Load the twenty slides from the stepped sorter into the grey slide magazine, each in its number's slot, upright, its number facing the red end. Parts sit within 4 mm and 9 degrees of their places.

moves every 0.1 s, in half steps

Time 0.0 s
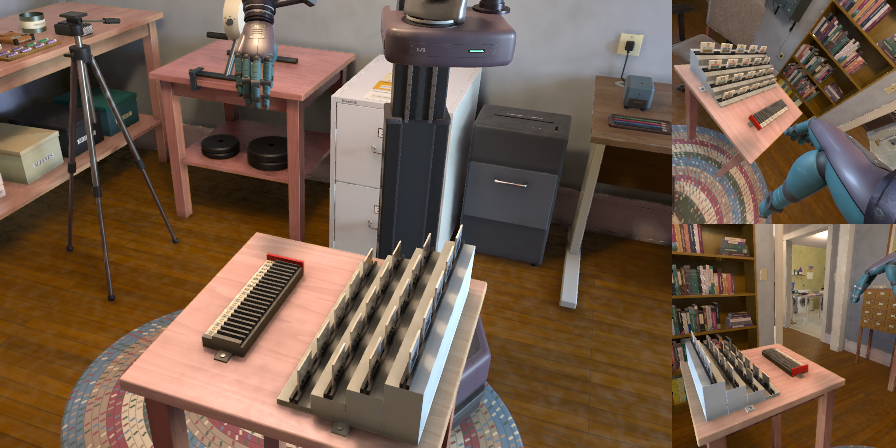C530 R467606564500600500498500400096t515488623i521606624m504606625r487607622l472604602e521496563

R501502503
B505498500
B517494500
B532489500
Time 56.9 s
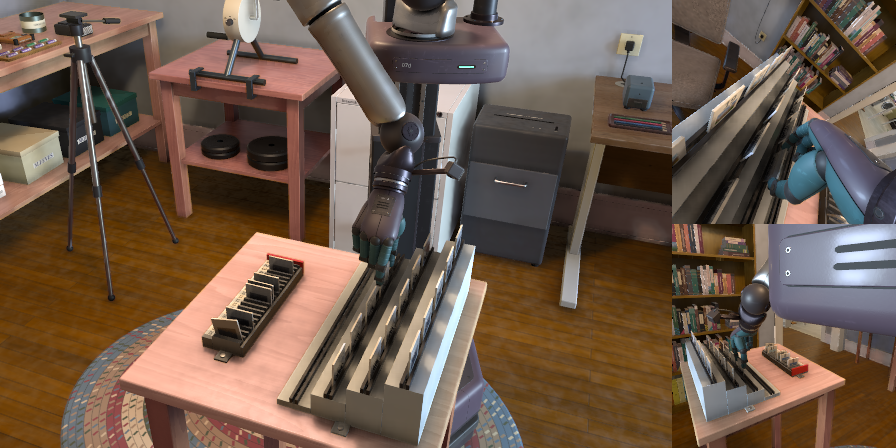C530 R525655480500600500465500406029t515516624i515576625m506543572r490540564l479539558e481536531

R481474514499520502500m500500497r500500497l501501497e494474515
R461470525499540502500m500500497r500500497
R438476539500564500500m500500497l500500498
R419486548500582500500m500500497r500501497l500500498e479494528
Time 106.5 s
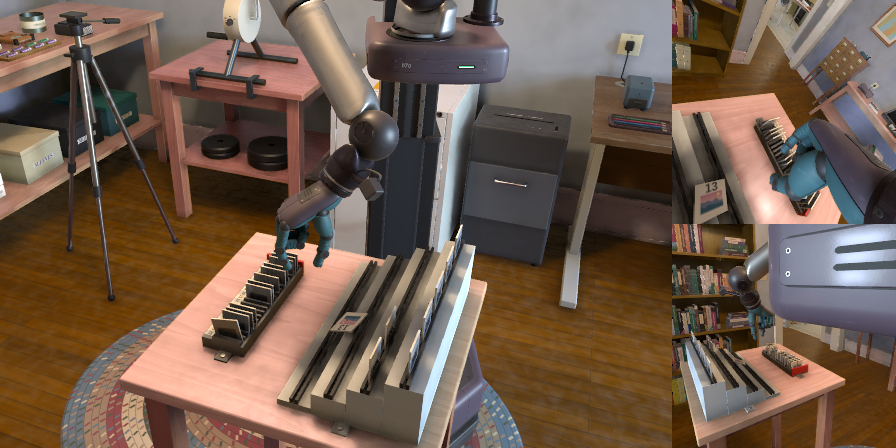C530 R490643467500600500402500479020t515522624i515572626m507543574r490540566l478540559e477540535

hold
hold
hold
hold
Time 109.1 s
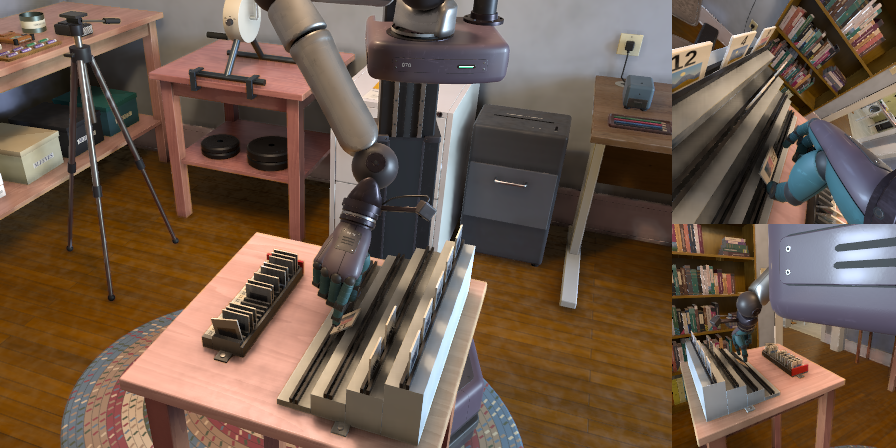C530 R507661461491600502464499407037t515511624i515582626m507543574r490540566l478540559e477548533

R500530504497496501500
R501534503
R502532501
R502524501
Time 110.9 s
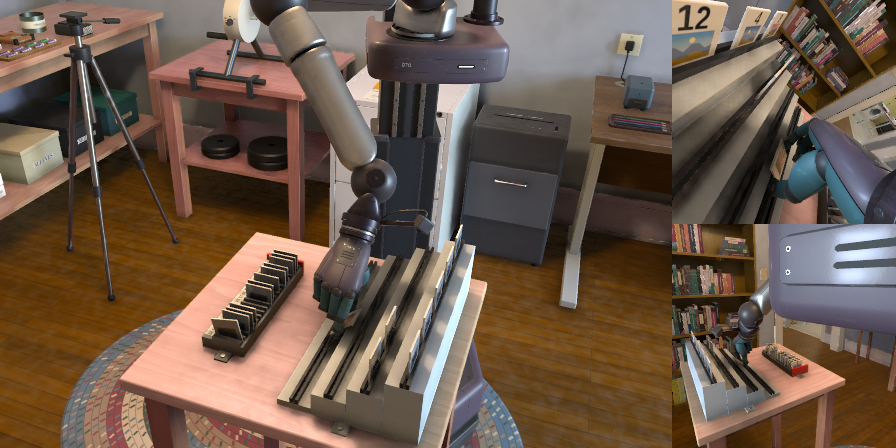C530 R507668461491600501465498406030t515516625i515578626m506543573r490540565l478539559e478554532

Rt500501500i500498500m500500501r500500501
Rt501506499i501494499m500500498r500501498l501501499
Rm500500497r500500497l501501497
Rt500507499i500493499r500500497
Rm500500497r500500497l500500498
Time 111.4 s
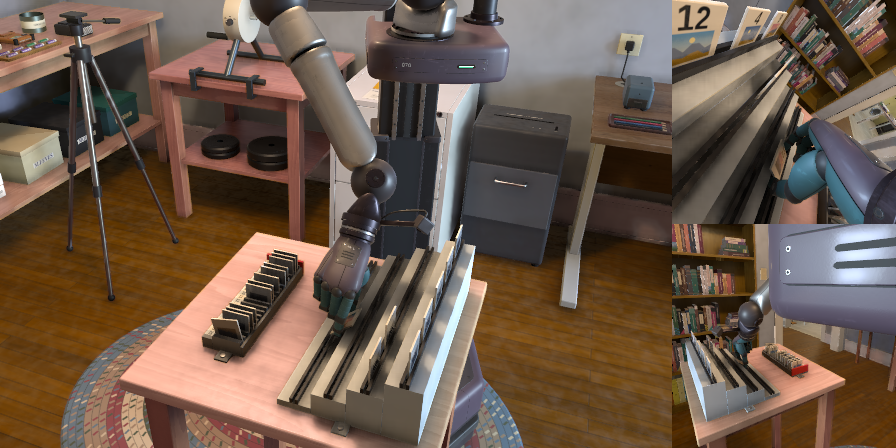C530 R507668461491600501465498406029t515517624i515577625m506543571r490540563l479540557e478554532

Rm501500497r500500497l500500498
Rm501500497r500500497l500500498
Rm500500497l500501498
hold
Rm500501498r500501498l500501498
R500498500
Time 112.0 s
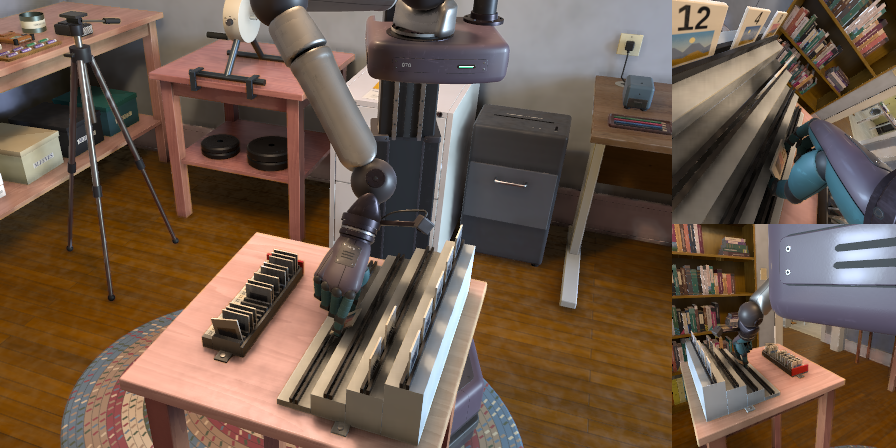C530 R507668461491600501465498406029t515517624i515577625m506544566r490540559l478541554e478554532

R500494500
R500488500
R501486503
R501484507498500495500
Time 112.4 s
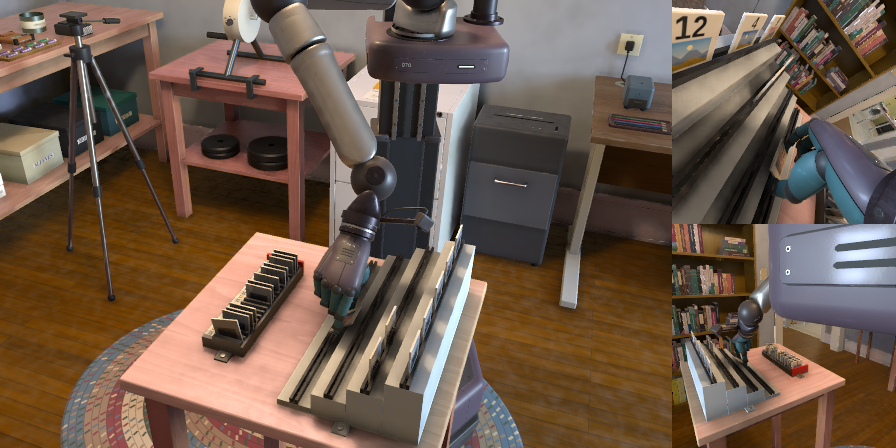C530 R507666461491600501465498406029t515517624i515577625m507544566r490541558l478541553e478552532

R501482513496500490500e475492533
R499486523492500479500e459502556
R499490532487500469500
R498494540485500459500
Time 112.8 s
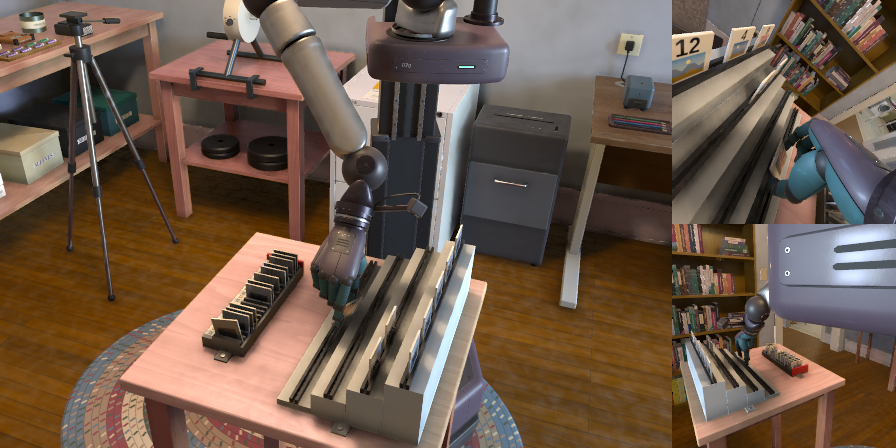C530 R508664464501600497465498406029t515517624i515577625m507544566r490541558l478541553e472553540

R500498546484500452500
R500500550481500446500
R501502553480500446500
R500502550481500448500
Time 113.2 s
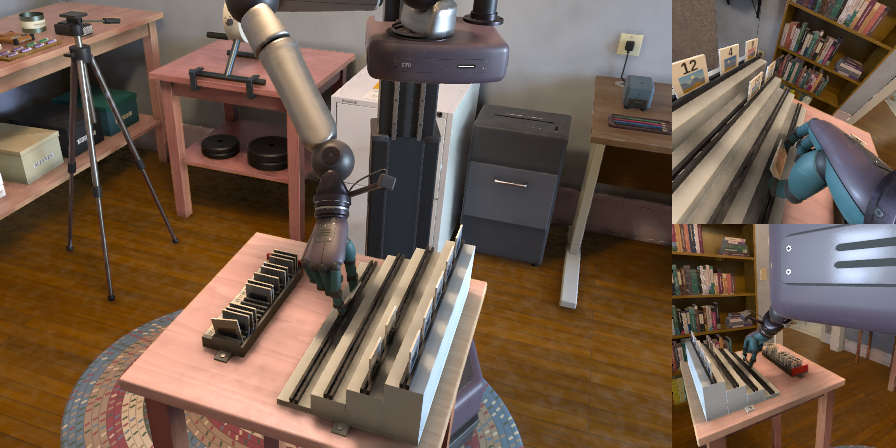C530 R509663472531594487464498407029t515517624i515577625m507544566r490541558l478541553e462561562

R499504548482500451500
R500506541482500455500
R501506538484500461500
R504508532488500467500
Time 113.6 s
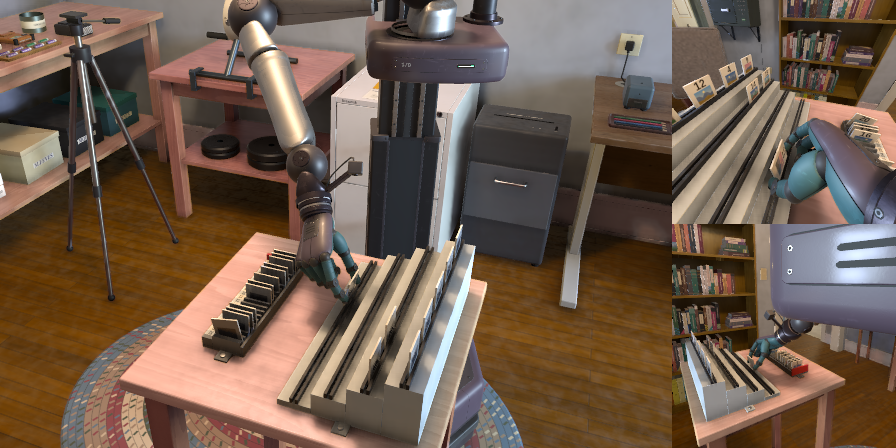C530 R510663479555580477464498407029t515517624i515577625m507544566r490541558l478541553e460574583

R502510527490500472500
R503512519493500480500
R501512513495500487500
R501510507
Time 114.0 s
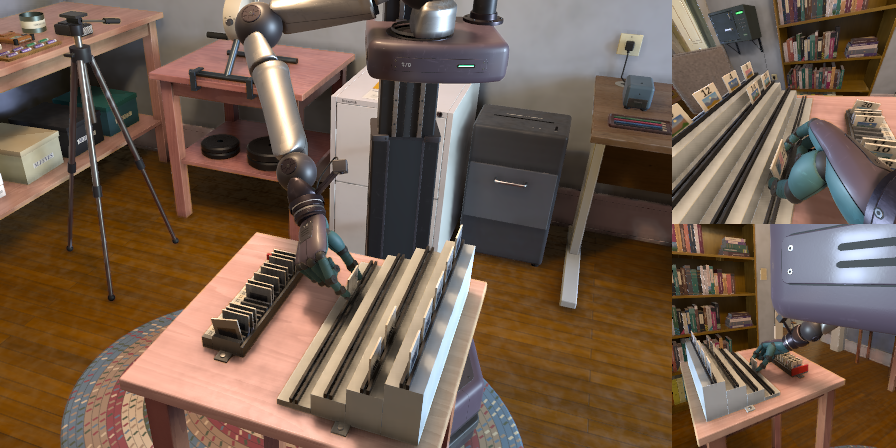C530 R510664482565571474464499407029t515517624i515577625m507544566r490541558l478541553e462580591

R501508503
R502506501
hold
hold
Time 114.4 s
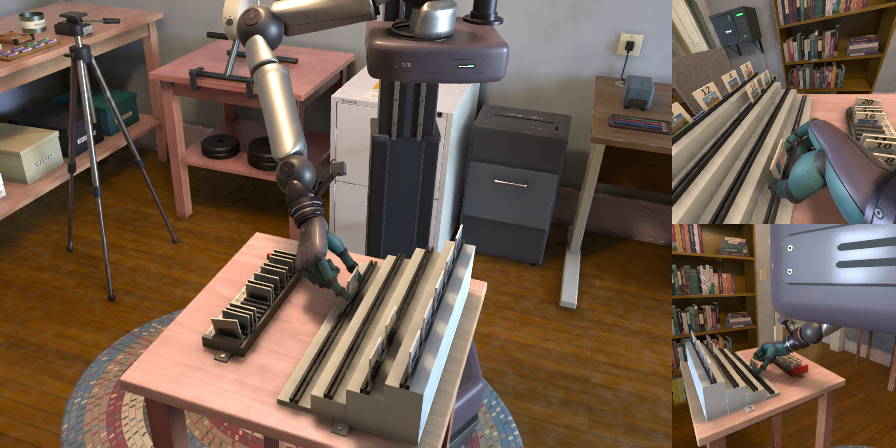C530 R510665482566570473464499407029t515517624i515577625m507544566r490541558l478541553e462582591

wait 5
R503502499
hold
hold
hold
hold
R499506502
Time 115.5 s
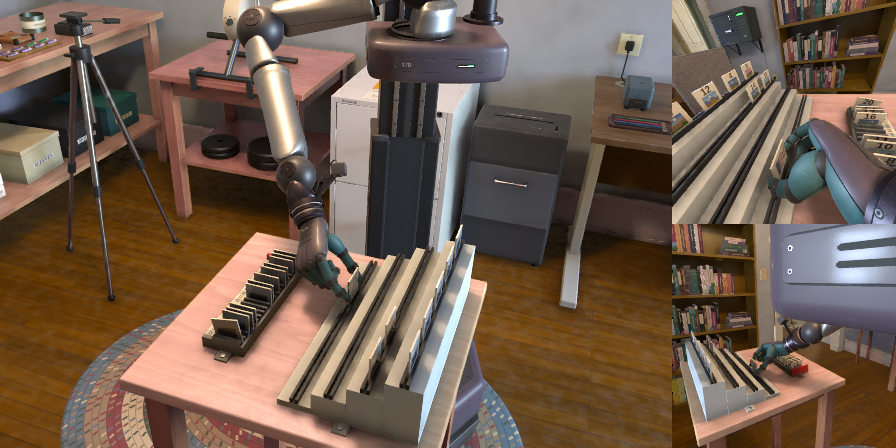C530 R510665482566570473464499407029t515517624i515577625m507544566r490541558l478541553e462582591

R499510502t499507499i502493499r500501500
R499514502
R502516501
R504516502
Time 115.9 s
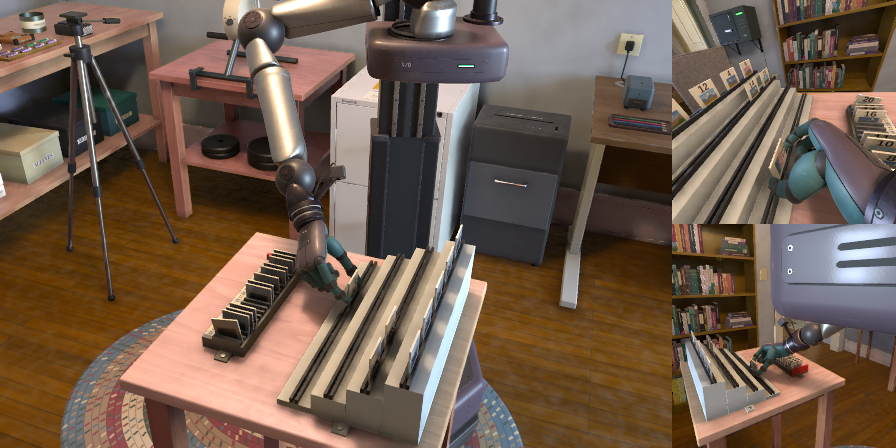C530 R510667482566570473464499407029t515517624i516577625m507544566r490542558l478541553e463583591

R504516502
R500498500
hold
hold
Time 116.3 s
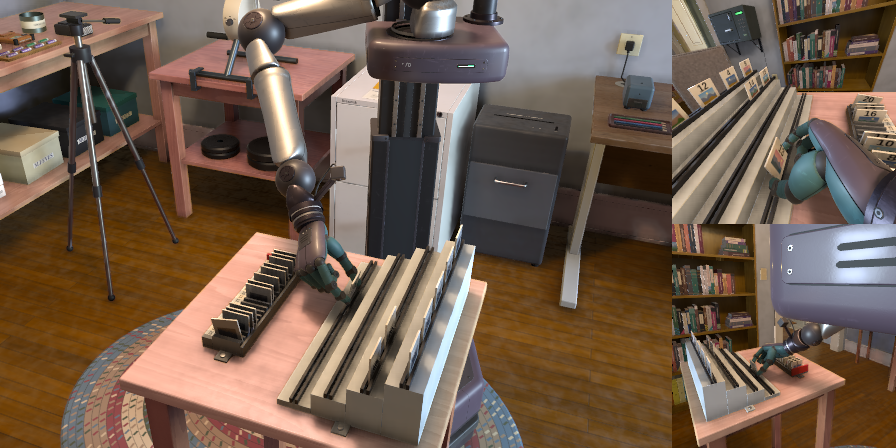C530 R510667482566570473464499407029t513517624i516577625m507544566r490542558l478541553e463583591

hold
Rt502507500i500493500
hold
R503500503499500497500
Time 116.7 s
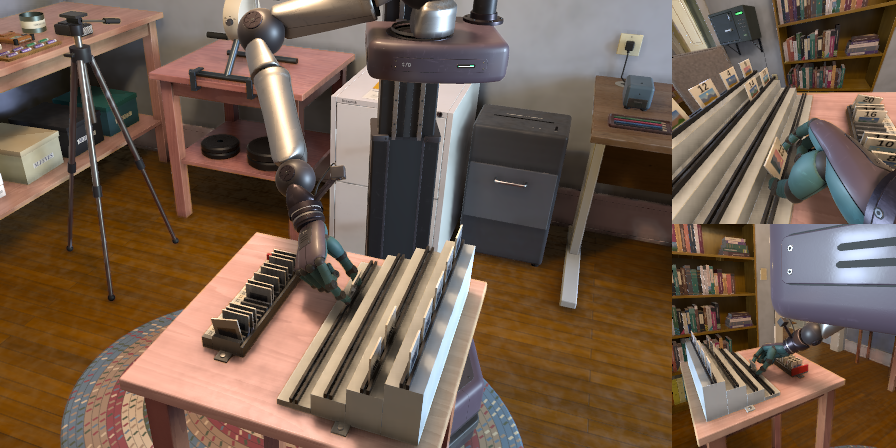C530 R510667482566570473464499407029t514517625i516577626m507544566r490542558l478541553e463583591

R501500503497500488500
R501500503493502480500
R499502502491502475500
R499502502492502477500
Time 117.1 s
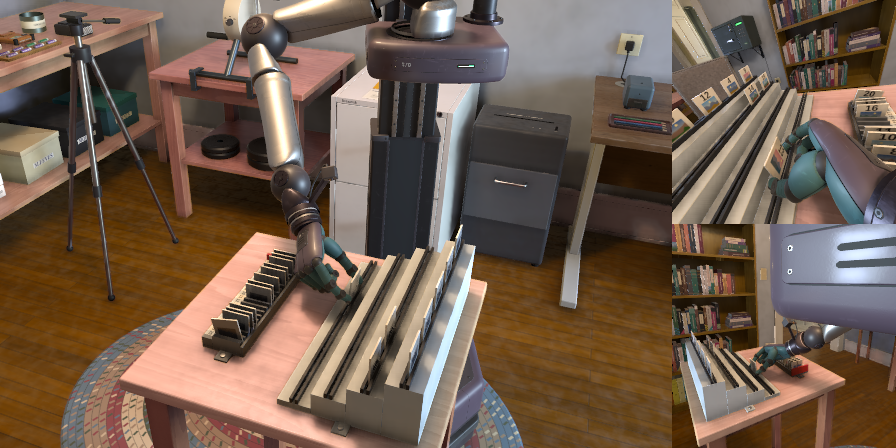C530 R510667482573561470463500407029t515517625i516577626m507544566r490542558l478541553e464586593

R499504502
R502506501
R502508501
R502508501
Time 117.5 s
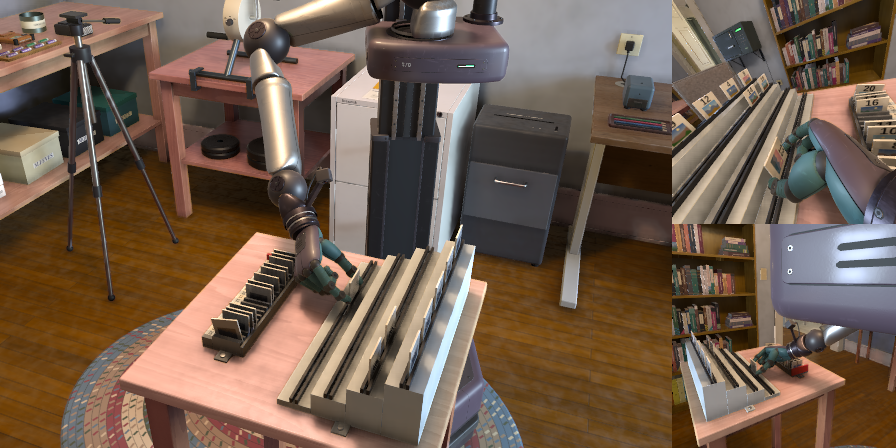C530 R510667482576557469463500407029t515517625i516577626m507544566r490542558l478541553e465589594

R502506501
hold
hold
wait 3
Re495490496
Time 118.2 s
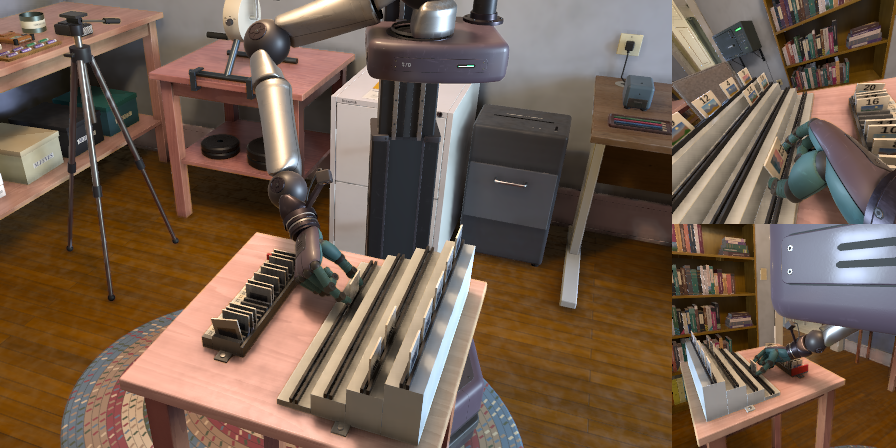C530 R510668482576558469463500407029t515517625i516577626m507544566r490542558l478541553e465589594

hold
Re491482490
R502496501
R502488501t502507499i500493499
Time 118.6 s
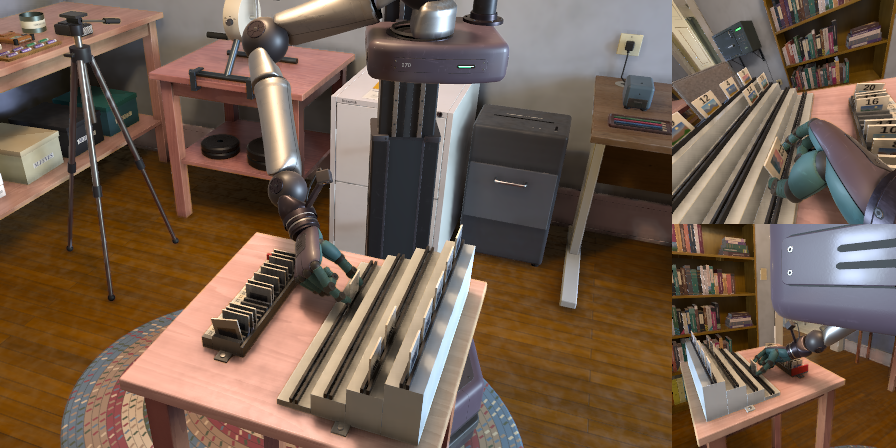C530 R510668482576558469463500407029t515517625i516577626m507544566r490542558l478541553e464588592

R504476500
R507468499
R515464495499500497500
R525466491
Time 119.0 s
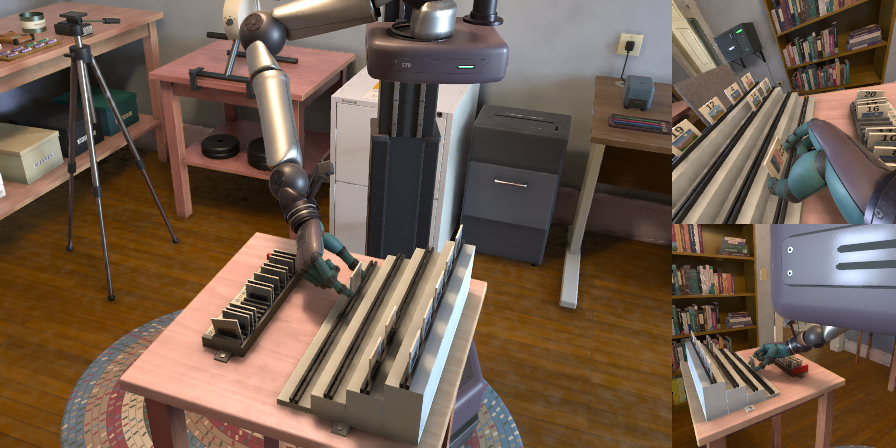C530 R511663482576557469463500407029t516517625i515577626m507544566r490542558l478541553e463584592

R536472487497500497500
R546480485495498496500
R547490485496498494500
R541498485496500494500
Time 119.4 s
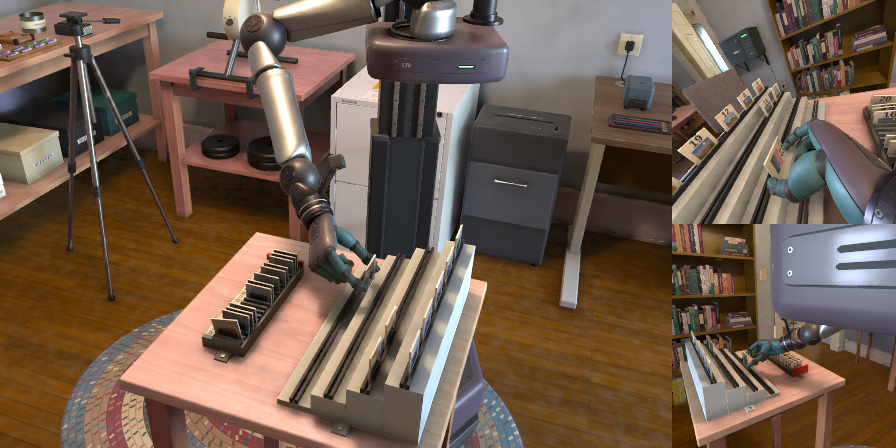C530 R518658479578555469463499407029t516517625i515577626m507544566r490542558l478541553e464586592

R531504489
R520508493t499507499
R510510498
R504510500
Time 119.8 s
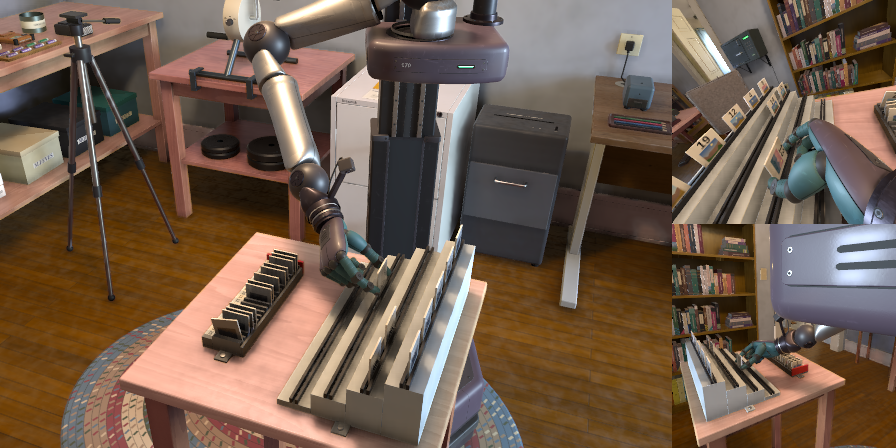C530 R522659478579553468463499407029t515517624i515577626m507544566r490542558l478541553e465590591

R502508501
R501508503
hold
hold
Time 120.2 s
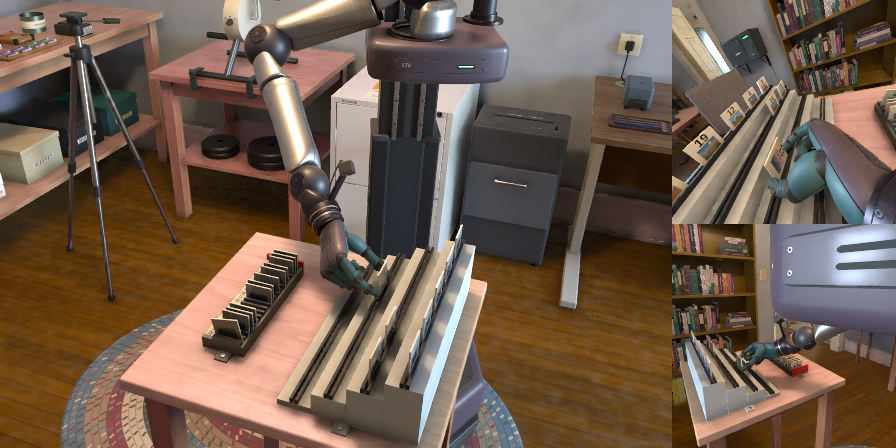C530 R522660478579553468463499407029t515517624i515577626m507544566r490542558l478541553e466591591

R502504501
hold
hold
hold
R502500501500498500500
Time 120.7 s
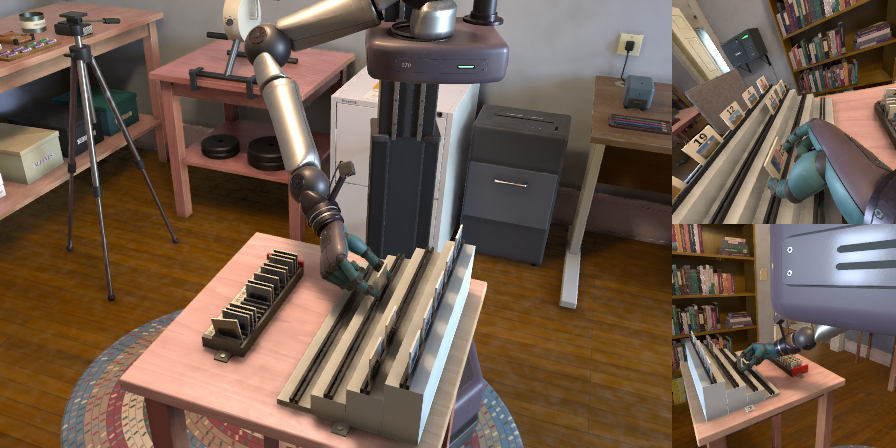C530 R522660478579553468463499407029t515517624i515577626m507544566r490542558l478541553e466591591

R502498501
R502496501500496500500
R502498501
hold
